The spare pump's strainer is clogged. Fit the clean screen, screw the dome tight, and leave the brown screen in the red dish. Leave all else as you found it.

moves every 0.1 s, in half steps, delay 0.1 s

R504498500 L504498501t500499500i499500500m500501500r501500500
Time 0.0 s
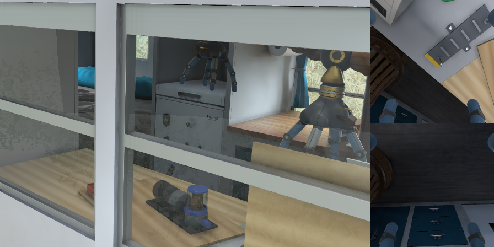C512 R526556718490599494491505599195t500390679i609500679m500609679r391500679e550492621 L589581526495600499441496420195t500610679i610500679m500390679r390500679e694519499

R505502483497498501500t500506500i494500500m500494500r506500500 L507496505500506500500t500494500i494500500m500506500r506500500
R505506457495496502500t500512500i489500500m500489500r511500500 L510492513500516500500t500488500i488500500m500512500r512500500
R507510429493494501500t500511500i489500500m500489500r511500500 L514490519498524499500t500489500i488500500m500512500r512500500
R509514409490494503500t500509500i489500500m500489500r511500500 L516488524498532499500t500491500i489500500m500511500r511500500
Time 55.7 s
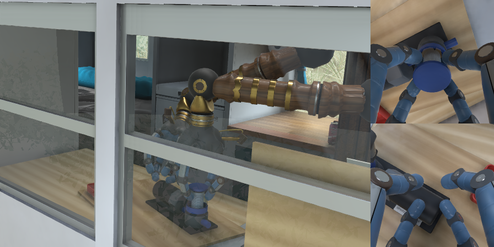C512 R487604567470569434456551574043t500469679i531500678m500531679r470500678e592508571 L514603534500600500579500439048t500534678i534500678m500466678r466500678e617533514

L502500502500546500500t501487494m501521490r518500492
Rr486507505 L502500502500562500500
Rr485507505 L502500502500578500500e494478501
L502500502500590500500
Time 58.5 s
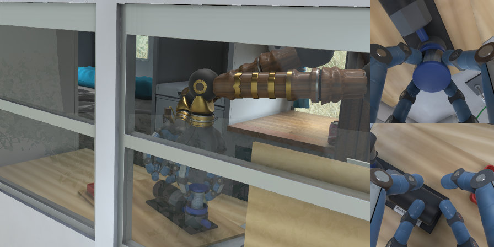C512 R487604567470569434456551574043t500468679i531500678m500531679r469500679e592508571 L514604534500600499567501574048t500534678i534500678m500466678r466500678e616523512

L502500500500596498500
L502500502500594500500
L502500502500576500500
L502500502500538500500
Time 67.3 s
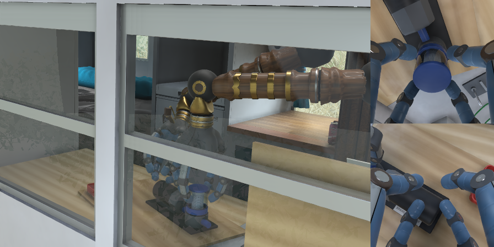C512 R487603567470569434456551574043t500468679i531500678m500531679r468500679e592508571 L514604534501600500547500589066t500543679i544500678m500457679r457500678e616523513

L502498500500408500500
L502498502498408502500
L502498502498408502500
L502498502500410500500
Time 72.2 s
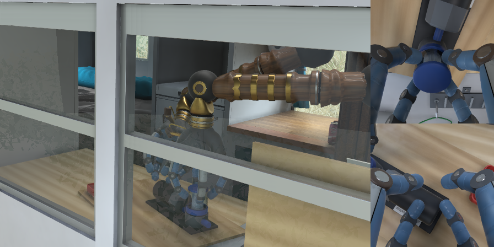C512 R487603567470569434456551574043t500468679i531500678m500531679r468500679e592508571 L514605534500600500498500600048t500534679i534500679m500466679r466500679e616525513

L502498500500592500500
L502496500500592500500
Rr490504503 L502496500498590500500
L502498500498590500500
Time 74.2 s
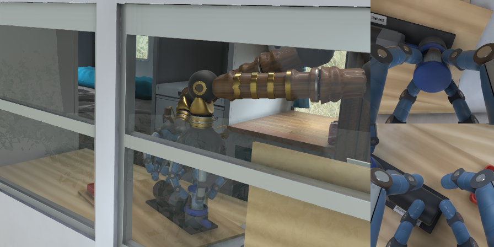C512 R487603567470569434456551574043t500468679i531500678m500531679r468500679e592508571 L514604534500600499600500509050t500535680i535500679m500465680r464500680e616522513

L502498502500468500500t500501499i501499499m499498499r498500499
L502498502500456500500t500502499i502499499m499498499r498500499
L502498502500434500500t500508500i508499500m500493500r493500500e497512505
L502500500500416500500t500508500i508500500r493500500
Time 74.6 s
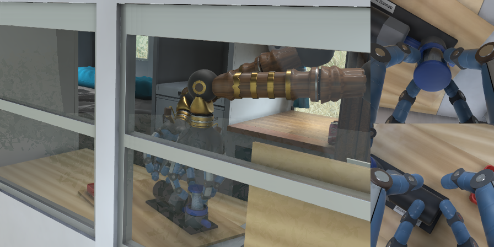C512 R487603567470569434456551574043t500468679i531500678m500531679r468500679e592508571 L514604534500600500592500539055t500537679i537500679m499463679r463500679e616522513

L502500500500408500500i506500500
L502498500500406500500t500502500
L502498502500406500500
L502500502498406502500t500499500
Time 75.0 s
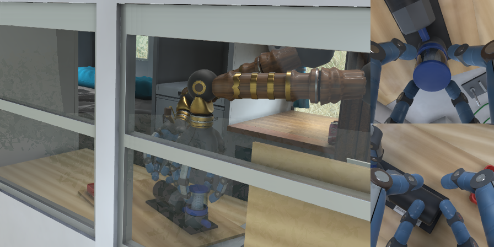C512 R487603567470569434456551574043t500468679i531500678m500531679r468500679e592508571 L514604534501600500545500589068t500544679i544500679m500457679r456500679e616523513

L502498502498406502500
L502498500500406500500
L502498500500408500500e494514507
L502500502500408502500
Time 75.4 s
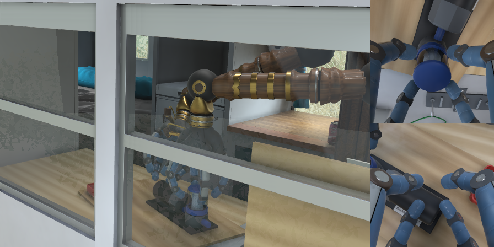C512 R487603567470569434456551574043t500468679i531500678m500531679r468500679e592508571 L514604534501600500474501596067t500544679i544500679m500456679r456500679e616523513

L502498502500406502500
L502498500500406500500
L502500500500406500500
L502500502500406500500
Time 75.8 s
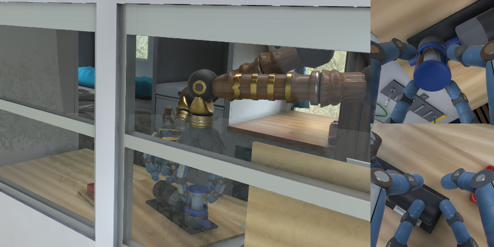C512 R487603567470569434456551574043t500468679i531500678m500531679r468500679e592508571 L514604534500600500416500555067t500543679i544500679m500456679r456500679e616525513

L502498502500408500500
L502498502500408500500
Rr490504503 L502498500498406500500
L502498500498406500500
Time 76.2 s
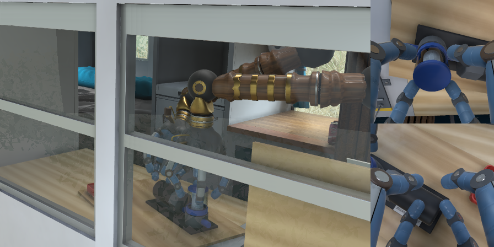C512 R487603567470569434456551574043t500468679i531500678m500531679r468500679e592508571 L514604534500600500401500486067t500543679i544500679m500456679r456500679e616526513

L502498502500408500500
L502500502500408502500e495514505
L502498502500406502500
L502498502500406500500
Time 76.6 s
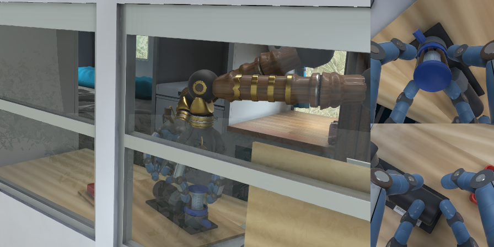C512 R487603567470569434456551574043t500468679i531500678m500531679r468500679e592508571 L514604534500600500435500424067t500543679i544500679m500456679r456500679e616527513

L500498500500406500500
L500500502500406500500
L502498502500406500500
L502498502500408500500
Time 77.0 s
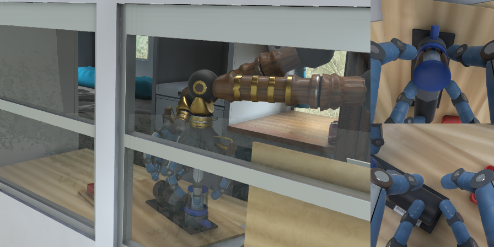C512 R487603567470569434456551574043t500468679i531500678m500531679r468500679e592508571 L514604534500600500503500400067t500543679i544500679m500456679r456500679e616528513

L502498500500408500500
L502500500500406500500
L502500502500424500500e492512509
L502498502500464500500
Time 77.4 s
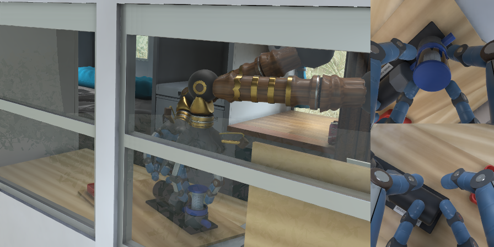C512 R487603567470569434456551574043t500468679i531500678m500531679r468500679e592508571 L514604534500600500567500426067t500543679i544500679m500456679r456500679e616528513

L502498500500492500500
hold
Rr491503503
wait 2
L502500502
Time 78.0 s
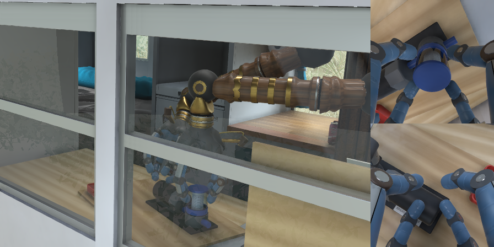C512 R487603567470569434456551574043t500468679i531500678m500531679r468500679e592508571 L514604534500600500573500432067t500543679i544500679m500456679r456500679e616529513

hold
hold
hold
Rr490503504 L502500502500508500500t500494500i495500500m500506500r505500500
L502500502500518500500t500489500i490500500m500512500r511500500
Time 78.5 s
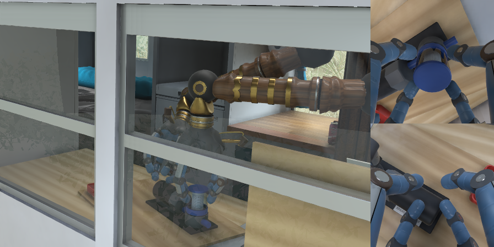C512 R487603567470569434456551574043t500468679i531500678m500531679r468500679e592508571 L514604534500600500573500431067t500543679i544500679m500456679r456500679e616529513

L502498500500522500500t500488500i488500500m500512500r512500500
L500498500500524500500t500494500i494500500m500507499r506500500
L500498500500532500500t500500499i495500500m500502499r501500499
L502500502500544500500t500494497i495500497m500509496r507500497
